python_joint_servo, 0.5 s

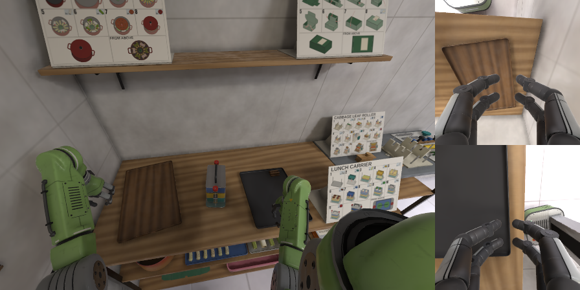R joints 40 -25 58 69 134 129 -74, 357 -425 920, 0 0 -100, -98 21 0, 18, tips 19 -18 146, 18 16 146, -18 16 146, -18 -16 146. L joints 10 7 69 44 125 141 15, 592 290 1110, 17 3 -99, 16 99 6, 27, tips 18 21 147, 18 -21 147, -18 -22 147, -18 22 147. Torso joints 828. Base. Camera 113 -28 1684, 72 -25 -64, -32 -95 0
right.servo_j([0.690, -0.434, 1.016, 1.209, 2.338, 2.246, -1.289])
right.gripper.move(0.018)
right.move_thumb(0.019, -0.018, 0.146)
right.move_index(0.018, 0.016, 0.146)
right.move_middle(-0.018, 0.016, 0.146)
right.move_ring(-0.018, -0.016, 0.146)
left.servo_j([0.179, 0.119, 1.200, 0.768, 2.184, 2.466, 0.269])
left.gripper.move(0.027)
left.move_thumb(0.018, 0.021, 0.147)
left.move_index(0.018, -0.021, 0.147)
left.move_middle(-0.018, -0.022, 0.147)
left.move_ring(-0.018, 0.022, 0.147)
torso.move(0.828)
base.move(0.000, 0.000, 0.000)

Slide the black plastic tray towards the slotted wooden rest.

right.servo_j([0.695, -0.396, 0.938, 1.191, 2.393, 2.156, -1.247])
right.gripper.move(0.026)
right.move_thumb(0.019, -0.020, 0.147)
right.move_index(0.018, 0.021, 0.146)
right.move_middle(-0.018, 0.021, 0.146)
right.move_ring(-0.018, -0.021, 0.147)
left.move_thumb(0.018, 0.022, 0.147)
left.move_ring(-0.018, 0.021, 0.147)
